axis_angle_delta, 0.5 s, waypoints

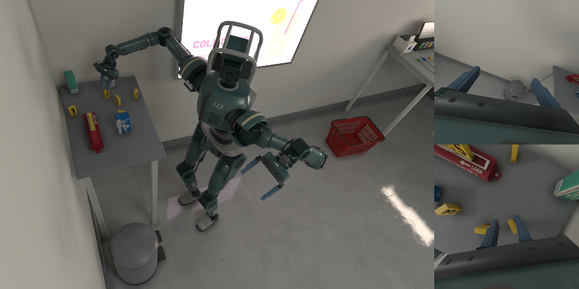R 402 -569 107, 37 10 -93, 44 -90 8, 34. L 269 464 411, 84 -6 -54, -5 -100 3, 110. Base. Camera 826 733 1298, -48 -42 -77, -79 59 17

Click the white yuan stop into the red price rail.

right position: -9.5 -9.4 -1.9; rotation: -0.05 -0.12 -0.99 29.4
base: 0.0 0.0 0.0
